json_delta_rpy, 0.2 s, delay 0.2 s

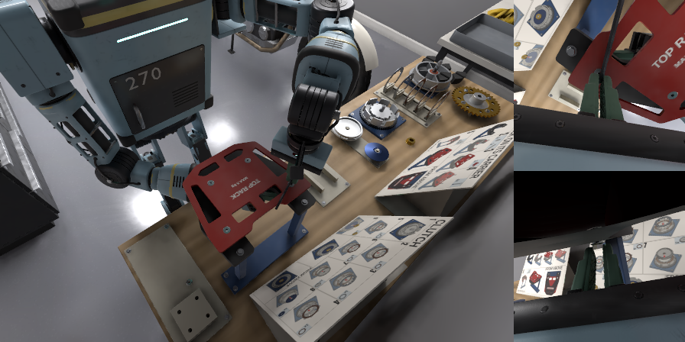R 516 84 165, 81 43 41, 47 -88 0, 11. L 520 86 254, 0 0 -100, -92 -39 0, 4. Base. Camera 717 -216 771, -42 39 -82, 63 77 5

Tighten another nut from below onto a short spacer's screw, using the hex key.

{"right": {"position": {"x": 0.1, "y": -0.5, "z": 0.7}, "grip": 0.00}, "left": {"position": {"x": 0.8, "y": -0.5, "z": 0.0}, "rotation": {"roll": 0.2, "pitch": -0.5, "yaw": -24.7}, "grip": 0.00}}
